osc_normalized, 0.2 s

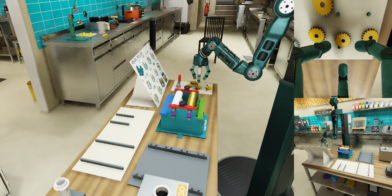R 370 229 80, 0 0 -100, -94 -34 0, 48, tips 0 -32 152, 28 16 152, -28 16 152. Base. Camera -646 1012 603, 82 -34 -47, -39 -92 -3

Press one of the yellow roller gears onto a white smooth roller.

[-0.001, -0.003, -0.010, 0.000, 0.010, 0.000, 0.34, 0.000, 0.000, 0.000, 0.000, 0.000, 0.000, 0.000, 0.000, 0.000, 0.000, 0.000, 0.000]
